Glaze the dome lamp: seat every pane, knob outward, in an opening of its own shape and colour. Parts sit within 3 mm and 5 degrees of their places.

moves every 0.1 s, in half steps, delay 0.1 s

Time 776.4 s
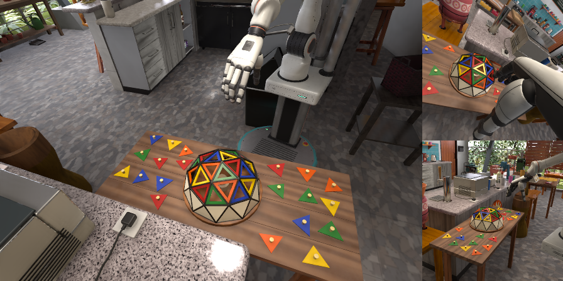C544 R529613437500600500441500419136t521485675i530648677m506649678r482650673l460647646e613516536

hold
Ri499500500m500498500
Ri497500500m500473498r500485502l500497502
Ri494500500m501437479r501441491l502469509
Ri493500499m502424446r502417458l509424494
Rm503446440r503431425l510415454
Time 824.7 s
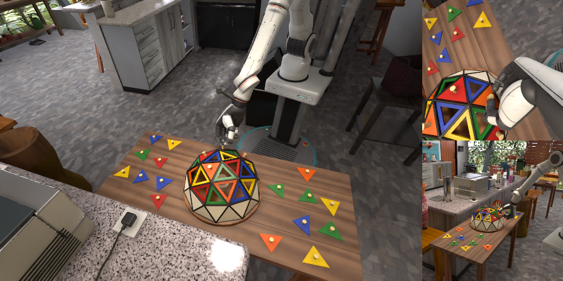C544 R504667409490559420460571558012t525543654i525591656m509562604r486557591l469556580e575531494

R504466541506500499500l500500502
R503452550514500497500l500500503
R502444552524502496500
R500438550532502495500
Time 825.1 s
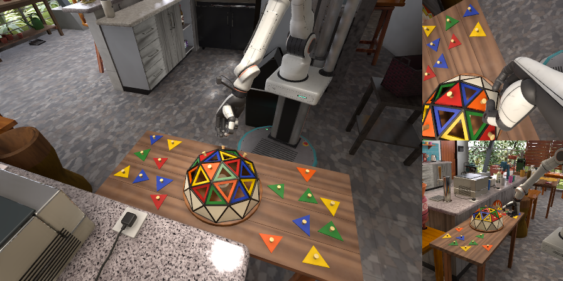C544 R505659419491565425461567563014t525542654i525592656m509562605r486557594l469556583e580526500

R498438547535502494500l501499501
R496434543537502495500
R495434540535502497500
R494436539534502496500
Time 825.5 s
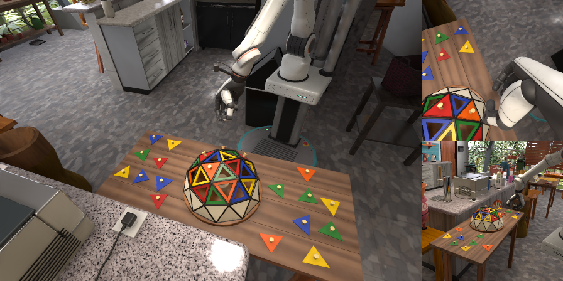C544 R505646430493582444464550579014t525542654i525592656m509562605r486557594l470555584e585523505

R494436539535502494500
R493436536531502496500
R492444533523502498500
R495460526513502499500
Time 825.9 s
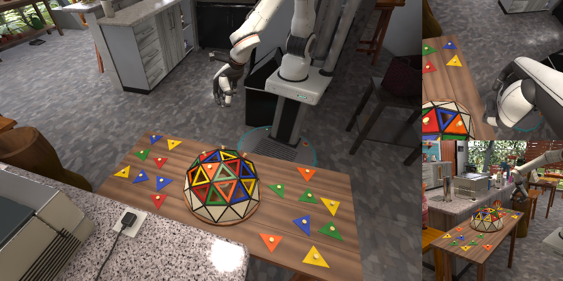C544 R503633439495593464467532589014t525542654i525592656m509562605r486557594l470555584e586523505

R500480512
hold
hold
hold
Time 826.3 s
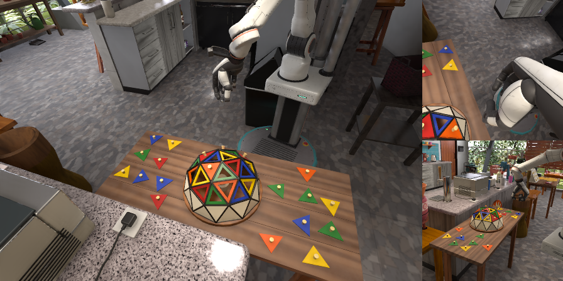C544 R503629442495595468468529590014t525542654i525592656m509562605r486557594l470555584e586522506

B502499501
R501498503 B509495504
B518489509
B528484514
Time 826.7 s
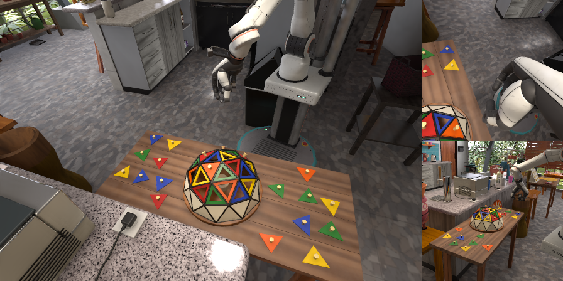C544 R502629440495594468467529590014t525542654i525592656m509562605r486557594l470555584e585522505

B537479518
B544475521
B549472524
B554470526
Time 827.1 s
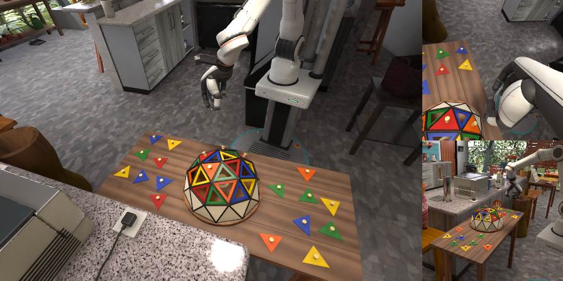C544 R492629427497594467463529588014t525542654i525592656m509562605r486557594l470555584e571522496

B557469527
B558469528
B556469527
B553470526
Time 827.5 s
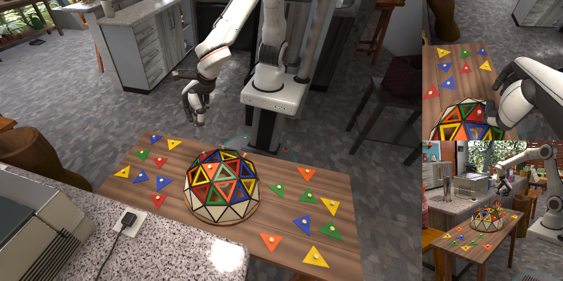C544 R475629402500595467455529584014t525542654i525592656m509562605r486557594l470555584e550522480

B549473524
R503498502500500500500 B544476522
R502498501 B536479518
B528484514
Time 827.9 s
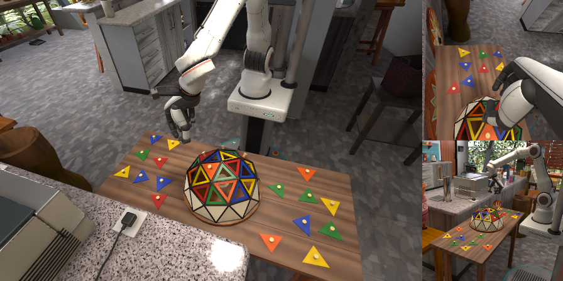C544 R464630381503595468449529581014t525542654i525592656m509562605r486557594l470555584e532522464

B519489510
B510494505
hold
hold
